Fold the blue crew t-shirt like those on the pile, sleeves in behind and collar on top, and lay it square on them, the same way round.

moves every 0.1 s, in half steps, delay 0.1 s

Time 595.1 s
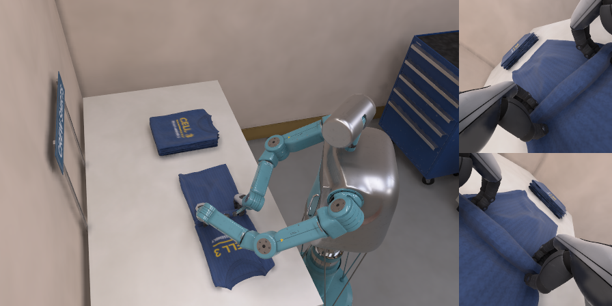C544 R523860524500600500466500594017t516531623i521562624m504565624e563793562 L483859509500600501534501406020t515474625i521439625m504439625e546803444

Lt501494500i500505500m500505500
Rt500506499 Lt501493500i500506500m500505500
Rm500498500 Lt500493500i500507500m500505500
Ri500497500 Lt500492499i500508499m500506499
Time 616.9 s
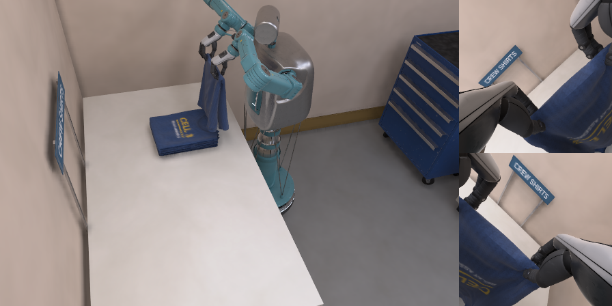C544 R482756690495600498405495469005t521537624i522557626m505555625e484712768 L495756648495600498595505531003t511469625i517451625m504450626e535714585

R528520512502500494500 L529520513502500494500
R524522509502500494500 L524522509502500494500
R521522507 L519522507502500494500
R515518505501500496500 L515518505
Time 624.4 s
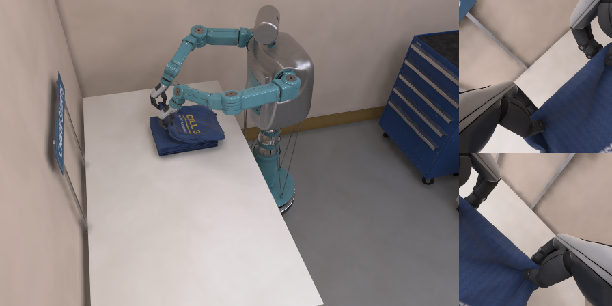C544 R415824670512599504407512466005t521536624i522557626m505555624e465756740 L430824629512599504594487533003t511469625i517451625m504450626e510759599

R476530491501500498500 L476530491501498496500
R476530491501500496500 L476530491501500496500
R477532492501500496500 L477530492
R479532493 L480532491501500498500
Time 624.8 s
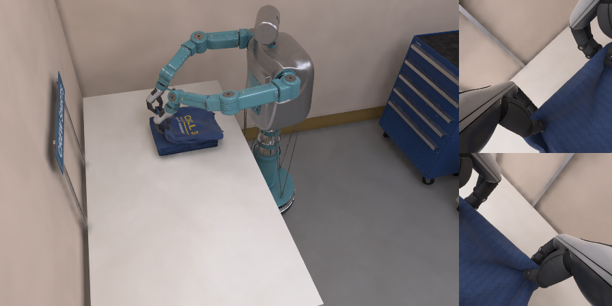C544 R410830668515599505407515467005t521536624i522557626m505555624e466761733 L425830627514599505593485533003t511469625i517451625m504450626e508764605

R482530491501500498500 L484532492
R486528493 L485528495501500498500
R489526494 L487526493
R491522495500500500500 L489522494
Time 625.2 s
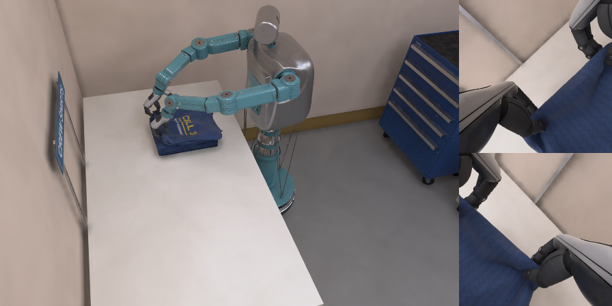C544 R407836667516599506407517467005t521536624i522557626m505555624e468766727 L422836626516598506593483533003t511469625i517451625m504450626e506769612

R493518495 L492518497500500500500
R496510499 L494510498
R498504499
hold
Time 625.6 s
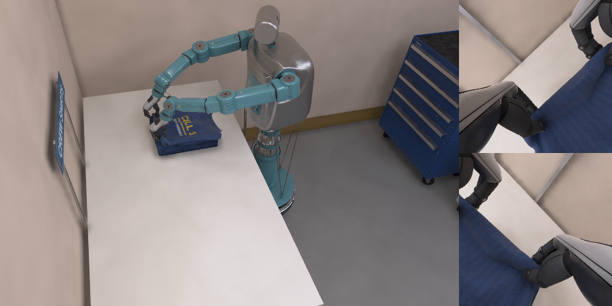C544 R406839666516599506407517467005t521536624i522557626m505555624e469768724 L421839625517598506593482533003t511469625i517451625m504450626e506771616

hold
hold
R496500501t496515495i498489496m500497499 L496500499t505479494i503511496m500505497
R492500499t495503498i499500498m499506500 L494500498499500502500t505492497i503499500m500493499
R492500497499502502500t495488500i499513500m499514501 L494500498499500504500t504507499i502481501m500483500
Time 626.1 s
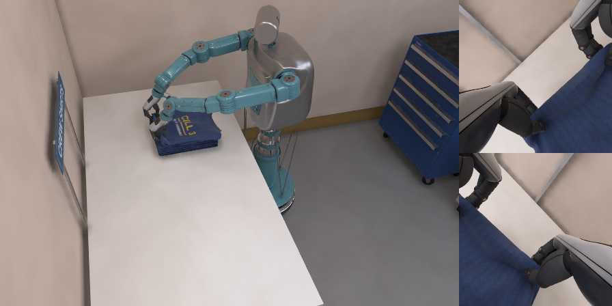C544 R406839666516599506407517467006t520536624i521557626m505556625e469769723 L421838625516599506593483533004t512469625i520450625m504449626e506771617

R492500497499502504500t495484500i500517500m500514500 L493500495499500504500t503512499i500480500m501479499
R492500497499500504500t497483500i500516500m500514500 L492500497499500504500t502514500i500477498m501483500
R492502499499500504500t499491500i500507500m500507500 L492502499499500504500t500508500i501487499
R492502497t500497500 L492502497499500504500t500502500i501494500
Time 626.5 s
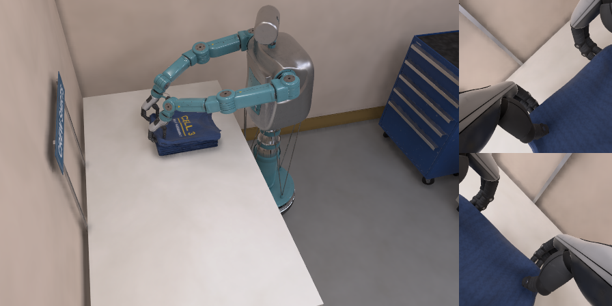C544 R404839665514599505407515467039t515520624i521575626m504573625e469769722 L419839624514599505593486533038t515480624i521428625m505427625e506771617

R492500497499500504500i500499500 L492500497499500504500
Rt500501500 Li500501500m499500500
hold
hold
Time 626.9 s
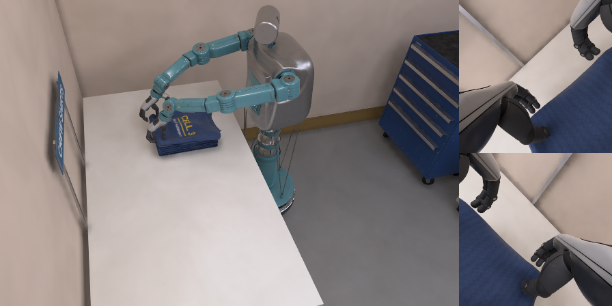C544 R403839665512599504406513467041t515519624i521575626m504574625e470770722 L418839624512599504594488533040t515481624i521425625m504426625e505772618

R502488501 L502488501
R501474503499500502500e491476514 L502476501499500502500
R503462503499500504500 L504462499499500504500
R506456502499500504500 L506456500499500504500
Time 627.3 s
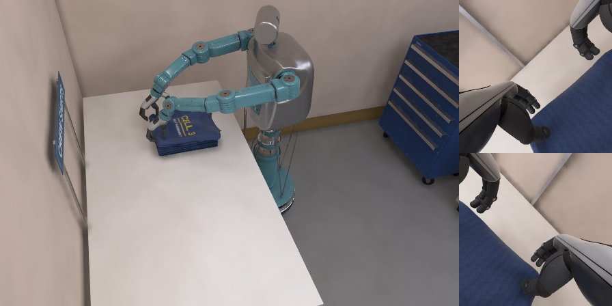C544 R403835665511599504406511467040t515519624i521575626m504574625e468765725 L418835624511599504594489533040t515481624i521426625m504426625e506769613

R505452504499500504500 L504450499499500504500
R503448503499500504500 L504448499499500504500
R503448503499500504500 L506448500499500504500
R503452503499500504500 L506452500499500504500
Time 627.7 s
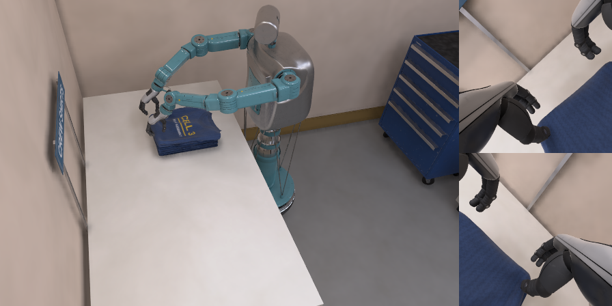C544 R404825666508600503406508467040t515519624i521575626m504574625e467759730 L419825624508600502594492533040t515481624i521426625m504426625e507762606

R504458501499500504500 L504460499499500504500
R503468503 L502468501
R502482501e501482504 L502482501
hold
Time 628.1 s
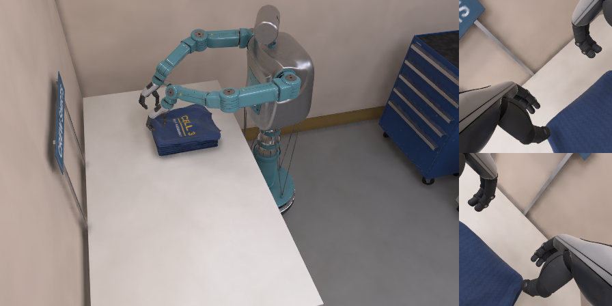C544 R405817666505600502406506467040t515519624i521575626m504574625e466755733 L420817624505600501594495533040t515481624i521426625m504426625e508759603

hold
hold
hold
R511500510t500497500i500503500m500503500 L516500497502500501500t500503500i500497500m500497500
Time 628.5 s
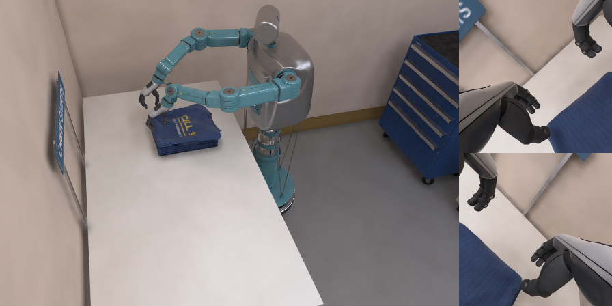C544 R404817666505600502406506467040t515519624i521575626m504574625e466754733 L420817624505600502594494533040t515481624i521426625m504426625e508759603

R524498523498500499500t500492500i500508500m500509500 L530498494t500508500i500492500m500492500
R530494534496500499500t500486500i500513500m500514500 L545494488504500501500t500514500i500487500m500487500
R536492541496500499500t500483500i500516500m500516500 L553494487t500517500i500484500m500484500
R543494545496500499500t500482500i500517500m500517500 L563494484506500500500t500518500i500485500m500483500
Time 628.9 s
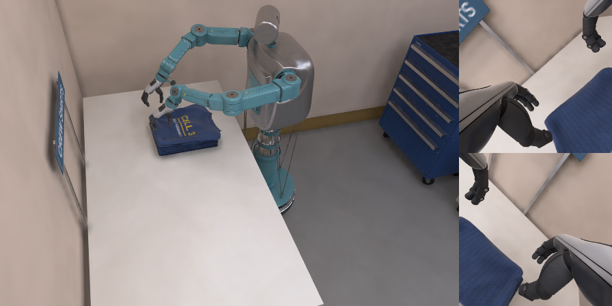C544 R410816673506600500406505467067t515506625i521588626m504588625e465752744 L428816622504600503594495533066t515494625i521412626m504413626e513757593

R548494549495500496500t500485499i500517499m500517500 L567494484506502500500t500517499i500483499m500482500
R551492552495500496500t500488499m500513500e509484575 L572492483506502500500t500513499i500488499m500487500
R551492554495498496500t500493499i500506499e514484575 L574492484506502500500i500493498
R551492554495498496500 L574492482506500500500
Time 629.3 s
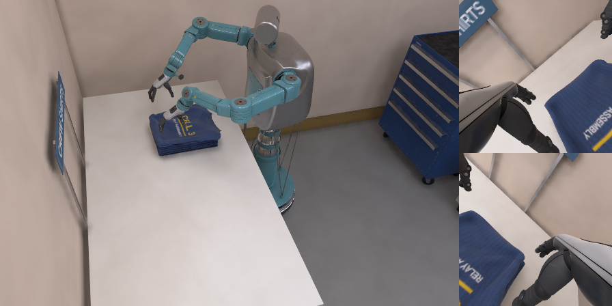C544 R421814683507600496406505466096t515489623i521605624m504606626e467749760 L443815619503600508595495532096t515512623i521395625m504395626e523756579

R553492555496500494500 L574492482505500498500
R553492555495500496500 L576494483505502498500i500497499
R553494555495500496500 L574494482506502500500e561492454
R551494554495500496500 L574494482506502500500
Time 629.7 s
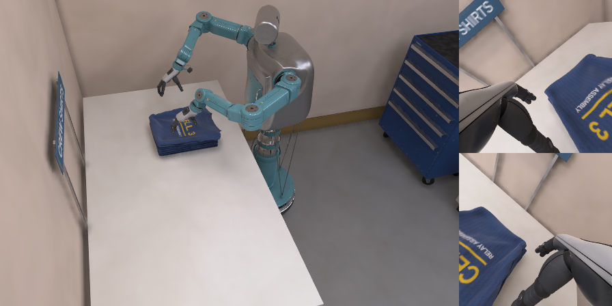C544 R432813694509599492406506466096t515488623i521604625m504606626e472748775 L458813615502599512595494531096t515512623i521396625m504394626e535756568

R551492554 L574492482507500498500
R551492554498500495500 L574492482507500498500
R551492554496500494500 L574492482504502499500
R553494555495500496500e547502564 L574494482504502499500
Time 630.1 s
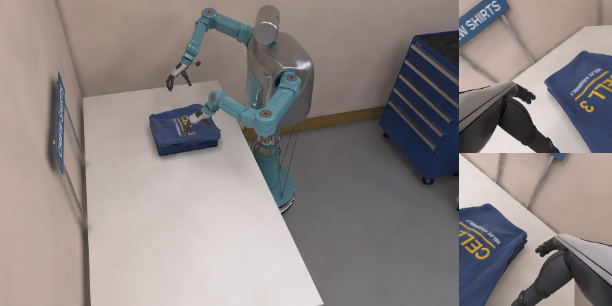C544 R443811706511599489406507466096t515488623i521604625m504606626e480749789 L474811612502599516595493530096t515512623i521395625m504394626e549755560

R553494555495500496500 L574494484506502500500
R551492552495500496500 L572492483506502500500
R550492552495500496500 L569492484504502499500
R545494548 L565494485504500499500
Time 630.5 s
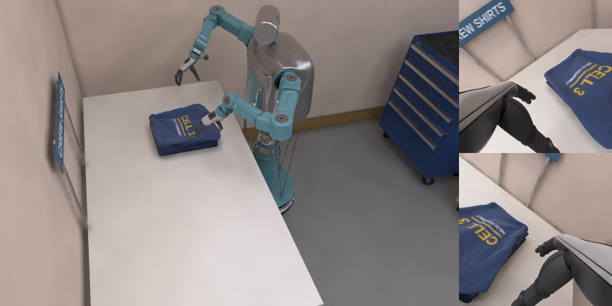C544 R454809717513598485406507466096t515488623i521604625m504606626e492751802 L489810608501598520595493529096t515512623i521395625m504394626e566756556

R540496542497500497500 L558496487504500499500
R534496536 L549498488504500499500
R526496528499498497500 L538498490
R515498516 L521498495
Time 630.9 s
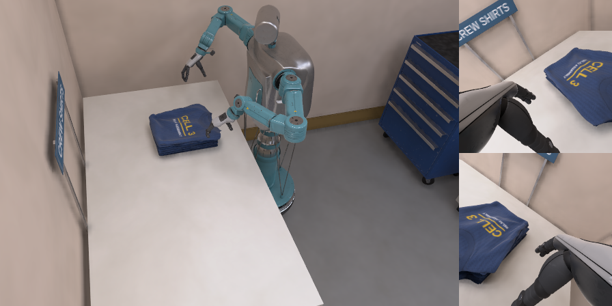C544 R461808724514598484407508465096t515488623i521604625m504606626e503755810 L500809606501597522595492529096t515512623i521395625m504394626e579757554

L507498498501502498500
L500500500
hold
hold
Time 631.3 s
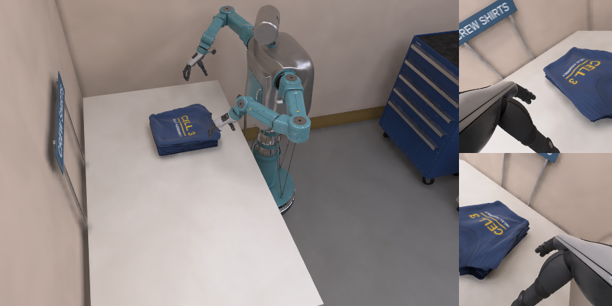C544 R462808725515598484407508465096t515488623i521604625m504606626e504755810 L501809606502597523596492528096t515512623i521395625m504394626e580756554

R496510494502502501500t500510502i500495501m500494500 L496510505498498499500t500490502i500506501m501505500
R494522487503504503500t500515502i500489501m500489500 L490522511496498501500t500484502i500512501m501511500
R492532480505504504500t500514501i500490500m500489500 L483532517493496502500t500485501m500511499e454502503
R492536476506504506500t500510500i500494499m500489500 L482536521489496500500t500490500i500506499m500511500
